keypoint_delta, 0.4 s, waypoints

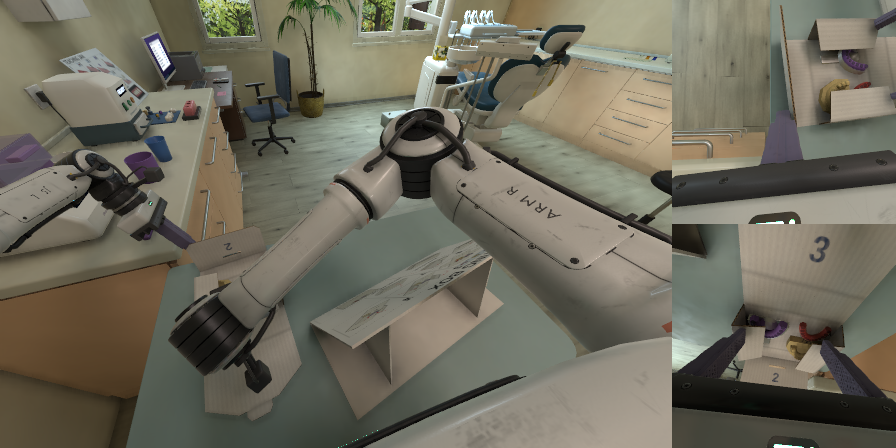R -196 455 221, -27 82 51, -88 1 -48, 120. L -356 459 368, 42 91 0, 42 -20 -89, 0. Base. Camera 1368, 0 70 71, 100 0 0

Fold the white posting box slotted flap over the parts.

R500504504498503494504500501 L505504494502499492502501492 B500500500
